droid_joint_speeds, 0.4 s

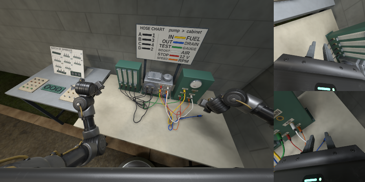R joints 42 65 -53 110 -74 -53 156, 499 -510 130, 46 -34 -82, -60 -80 0, 35. L joints 21 -6 13 116 -22 -95 45, 603 275 212, 67 1 -74, 46 -79 40, 25. Torso joints 874. Base. Head 0 48. Camera 128 0 719, 67 0 -74, 0 -100 0

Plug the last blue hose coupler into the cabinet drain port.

[-0.24, -0.31, 0.13, -0.30, -0.29, -0.35, 0.64, 0.68, 0.00, -0.01, 0.00, 0.01, 0.00, -0.01, -0.01, 0.77, -0.003, 0.000, 0.000, 0.000, 0.00, 0.00]
